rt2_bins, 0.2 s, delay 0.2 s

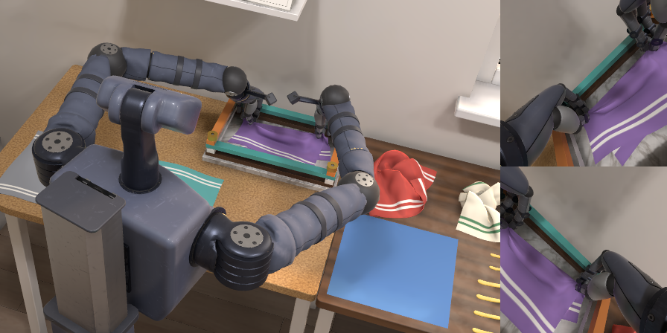R 723 -83 845, 0 0 -100, 91 42 0, 0, tips 16 37 125, 20 49 125, 5 49 125, -12 47 122, -28 68 109. L 661 98 833, -1 0 -100, -100 -7 1, 0, tips 16 -45 122, 20 -59 126, 4 -59 124, -12 -53 122, -28 -55 109. Base. Camera -729 -630 2144, 65 33 -69, 52 -85 8

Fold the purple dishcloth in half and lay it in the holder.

0 128 128 127 128 129 128 255 128 128 128 128 128 128 128 128 128 128 128 128 129 127 128 129 128 127 128 128 128 255 128 128 128 128 128 128 128 128 128 128 128 128 128 128 128 128 128 128
